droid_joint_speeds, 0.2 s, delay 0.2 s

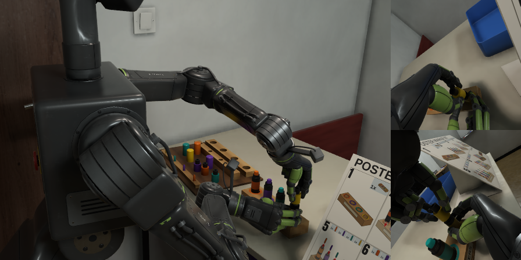R joints 36 -6 -78 71 138 103 -3, 529 28 822, 95 12 -27, 12 -99 0, 17, tips 15 30 124, 23 62 126, 6 62 125, -10 43 56, -22 42 51. L joints 84 14 -98 92 47 -90 106, 534 28 871, 2 0 -100, -91 -41 -2, 17, tips 15 -30 124, 24 -61 125, 6 -63 125, -10 -43 56, -22 -42 51. Torso joints 391. Base. Camera -63 -747 1405, 35 87 -36, 93 -37 2

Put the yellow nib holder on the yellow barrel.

[0.00, 0.00, 0.00, -0.01, 0.00, 0.00, 0.00, 0.98, 0.000, 0.000, 0.000, 0.000, 0.000, 0.000, 0.000, 0.000, 0.000, 0.000, 0.000, 0.000, 0.000, 0.000, 0.000, 0.14, 0.45, -0.18, 0.02, 0.49, 1.46, -1.88, 0.98, 0.000, 0.000, 0.000, 0.000, 0.000, 0.000, 0.000, 0.000, 0.000, 0.000, 0.000, 0.000, 0.000, 0.000, 0.000, 0.002, 0.000, 0.000, 0.00]
